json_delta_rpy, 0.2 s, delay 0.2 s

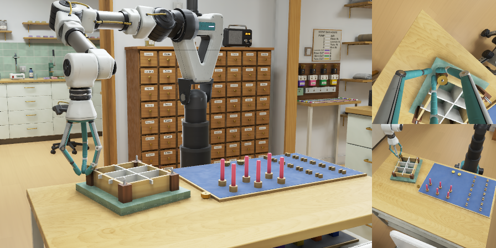R 362 -685 827, 0 0 -100, 2 100 0, 12, tips 0 -13 199, 11 5 200, -11 6 199. Base. Camera 1464 -1134 1145, -80 58 -16, 59 81 0

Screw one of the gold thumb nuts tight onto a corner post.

{"arm": {"position": {"x": -1.1, "y": -0.4, "z": -0.2}, "rotation": {"roll": 0.0, "pitch": 0.0, "yaw": -2.7}, "index": {"index_x": -1.0, "index_y": 1.2, "index_z": -0.3}}}
